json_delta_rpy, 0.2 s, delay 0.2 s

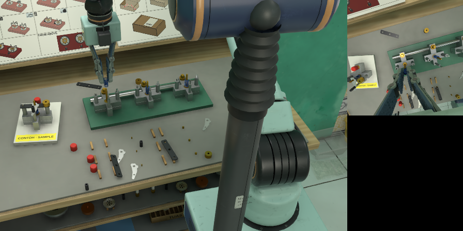R 551 279 144, -1 0 -100, 7 -100 0, 12. Camera -565 379 979, 72 -20 -66, -24 -97 2

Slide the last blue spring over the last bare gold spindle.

{"arm": {"grip": 0.07}}
